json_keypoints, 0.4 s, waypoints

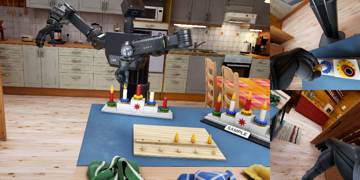R 494 -283 336, 0 0 -100, 100 0 0, 81, tips 13 -10 103, 18 89 104, 3 90 105, -11 90 102, -24 88 86. L 383 162 156, 22 31 -92, 53 76 38, 13, tips 13 -26 104, 20 -52 105, 5 -51 104, -9 -36 47, -18 -35 43. Base. Camera 1519 724 480, -88 -39 -26, -42 91 7
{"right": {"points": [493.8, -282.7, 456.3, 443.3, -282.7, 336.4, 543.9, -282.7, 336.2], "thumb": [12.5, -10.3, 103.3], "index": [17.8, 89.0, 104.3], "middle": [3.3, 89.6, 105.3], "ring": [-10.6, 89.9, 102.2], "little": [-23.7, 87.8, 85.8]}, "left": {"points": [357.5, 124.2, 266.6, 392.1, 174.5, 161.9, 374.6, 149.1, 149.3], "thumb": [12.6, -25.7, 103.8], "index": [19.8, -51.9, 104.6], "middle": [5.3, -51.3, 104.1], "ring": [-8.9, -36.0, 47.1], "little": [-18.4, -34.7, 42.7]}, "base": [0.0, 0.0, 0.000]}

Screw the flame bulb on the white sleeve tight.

{"right": {"points": [493.6, -282.6, 456.3, 443.2, -282.7, 336.3, 543.8, -282.6, 336.3]}, "left": {"points": [335.6, 170.1, 266.2, 389.3, 161.7, 158.7, 370.6, 164.6, 151.1], "thumb": [13.5, -37.1, 100.3], "index": [18.8, -46.3, 102.9], "middle": [5.3, -47.3, 102.1], "ring": [-8.7, -35.7, 47.4], "little": [-17.9, -34.2, 42.9]}}
